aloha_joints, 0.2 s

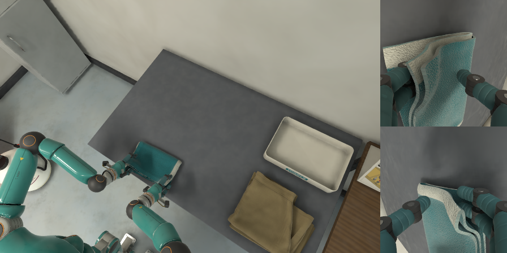R joints 130 55 -119 125 40 -65 -60, 553 -120 51, 70 -1 -72, -72 0 -70, 33, tips 0 -26 146, 12 25 147, -12 25 147. L joints 111 53 -94 123 -140 80 107, 548 84 47, 69 1 -72, 72 0 69, 33, tips 0 25 146, 12 -25 147, -12 -25 147. Torso joints 395. Base. Camera 499 -410 1170, 28 29 -92, 53 -84 -10
[1.942, 0.927, -1.640, 2.145, -2.451, 1.396, 1.862, 0.26, 0.000, 0.025, 0.146, 0.012, -0.025, 0.147, -0.012, -0.025, 0.147, 2.276, 0.955, -2.072, 2.184, 0.692, -1.140, -1.052, 0.26, 0.000, -0.026, 0.146, 0.012, 0.025, 0.147, -0.012, 0.025, 0.147, 0.395, 0.000, 0.000, 0.000]

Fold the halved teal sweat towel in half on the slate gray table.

[1.940, 0.936, -1.640, 2.147, -2.453, 1.390, 1.856, 0.25, 0.000, 0.025, 0.146, 0.012, -0.025, 0.147, -0.012, -0.024, 0.147, 2.278, 0.962, -2.073, 2.184, 0.693, -1.135, -1.057, 0.26, 0.000, -0.025, 0.146, 0.012, 0.024, 0.146, -0.012, 0.025, 0.147, 0.395, 0.000, 0.000, 0.000]
